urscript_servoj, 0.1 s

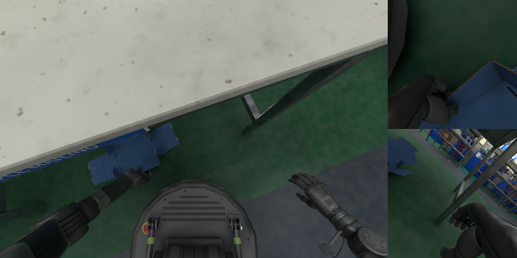R joints -23 13 37 100 102 -53 -97, 241 -399 321, 24 11 -97, 87 41 26, 52, tips 15 13 125, 21 80 126, 4 80 126, -12 80 122, -27 83 110. L joints 31 23 -59 44 20 -25 -116, 311 306 36, 61 24 -75, 70 27 66, 0, tips 16 -41 124, 21 -53 125, 6 -52 125, -12 -52 121, -28 -51 109. Torso joints 12. Base. Head 0 46. Camera 307 0 990, 25 0 -97, 0 -100 0
servoj([-0.4013, 0.2282, 0.6395, 1.7402, 1.7830, -0.9172, -1.6964]) # right
rq_move(118) # right
set_thumb([0.015, 0.013, 0.125]) # right
set_index([0.021, 0.080, 0.126]) # right
set_middle([0.004, 0.080, 0.126]) # right
set_ring([-0.012, 0.080, 0.122]) # right
set_little([-0.027, 0.083, 0.110]) # right
servoj([0.5358, 0.4087, -1.0330, 0.7733, 0.3554, -0.4420, -2.0230]) # left
rq_move(255) # left
set_thumb([0.016, -0.041, 0.124]) # left
set_index([0.021, -0.053, 0.125]) # left
set_middle([0.006, -0.052, 0.125]) # left
set_ring([-0.012, -0.052, 0.121]) # left
set_little([-0.028, -0.051, 0.109]) # left
set_torso([0.012])
set_base([0.000, 0.000, 0.0000])
set_head([0.0013, 0.8017])

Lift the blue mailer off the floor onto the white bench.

rq_move(117) # right
set_index([0.021, 0.079, 0.126]) # right
set_middle([0.004, 0.081, 0.126]) # right
servoj([0.5213, 0.4344, -1.0250, 0.8324, 0.3427, -0.4685, -2.0056]) # left
set_thumb([0.020, -0.076, 0.103]) # left
set_index([0.019, -0.032, 0.115]) # left
set_middle([0.005, -0.043, 0.120]) # left
set_ring([-0.011, -0.047, 0.119]) # left
set_little([-0.027, -0.049, 0.108]) # left
set_head([0.0025, 0.8006])
